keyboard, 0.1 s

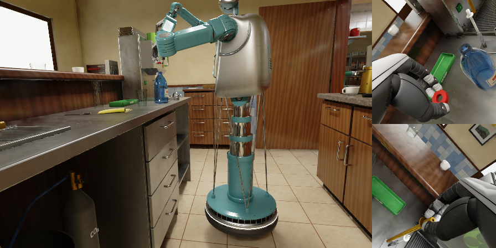R -160 -326 1606, -3 100 0, -99 -3 10, 6, tips 15 36 124, 21 57 125, 4 56 125. L -157 -143 1372, 0 100 0, 81 0 -59, 21, tips 16 -26 125, 21 -62 126, 5 -61 125. Base. Camera 1026, -1 18 98, 100 4 0

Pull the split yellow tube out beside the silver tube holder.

R> d2 f12 w13 e1 x3 L> x15 index 0 1 0 middle 0 -1 1
